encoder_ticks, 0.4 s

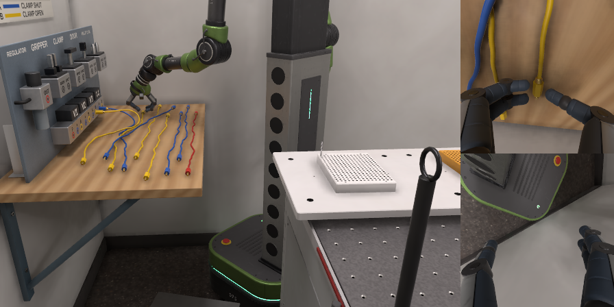R joints 1 -30 44 -23 -29 -10, 5 -217 624, 37 16 -92, 78 48 40, 126, tips 0 -75 146, 12 74 147, -12 74 147. L joints 8 -2 84 -27 -47 -116, 526 293 866, 21 -15 -97, 59 81 0, 22, tips 0 20 130, 12 -19 131, -12 -19 131. Torso joints 799. Base. Camera -998 1221 1346, 67 -65 -37, -70 -71 -1
2057,1712,2552,1792,1713,1939,126,0,-75,146,12,74,147,-12,74,147,2137,2029,3004,1746,1514,727,22,0,20,130,12,-19,131,-12,-19,131,799,0,0,2048

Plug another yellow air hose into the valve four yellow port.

2058,1712,2552,1791,1714,1939,126,0,-75,146,12,74,147,-12,74,147,2135,2036,2965,1730,1541,749,22,0,20,130,12,-19,131,-12,-19,130,799,0,0,2048
